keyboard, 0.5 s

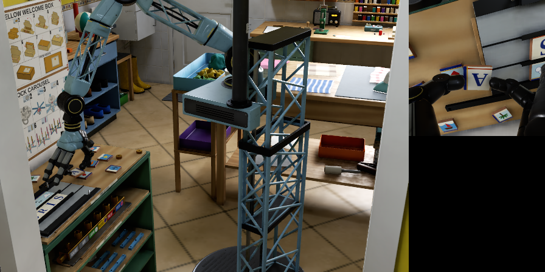R -508 919 1791, -3 100 -4, -59 -5 -80, 41, tips 0 -33 158, 30 117 163, 0 32 160, -30 117 163. Base. Camera 978, 0 40 92, 100 1 0

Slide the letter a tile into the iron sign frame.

> d1 f2 s46 q14 x15
